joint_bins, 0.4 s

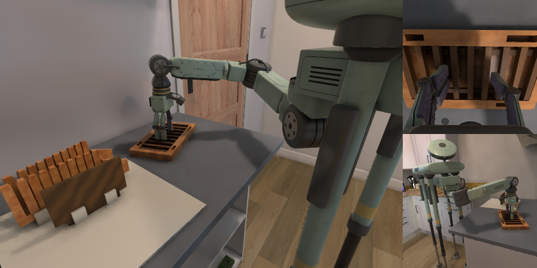R joints 29 99 -81 102 -79 97 -147, 681 195 43, 0 1 -100, 67 -74 -1, 75. Torso joints 618. Base. Camera -27 477 379, 77 -48 -42, -54 -84 -2

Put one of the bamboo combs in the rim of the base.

116 143 138 125 144 134 174 159 128 128 128 128
